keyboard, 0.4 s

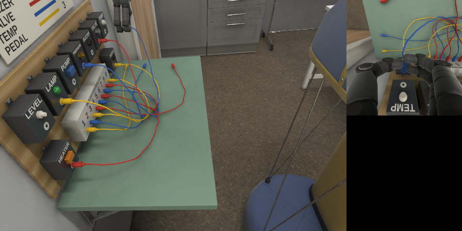R -232 355 938, -12 99 1, -5 0 -100, 1, tips 0 -12 160, 15 7 159, -15 15 161. Base. Camera 1410, -6 67 74, 100 9 0

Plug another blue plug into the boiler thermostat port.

> a22 f4 w1 x1 thumb 0 -4 2 index 0 2 1 middle 0 3 2
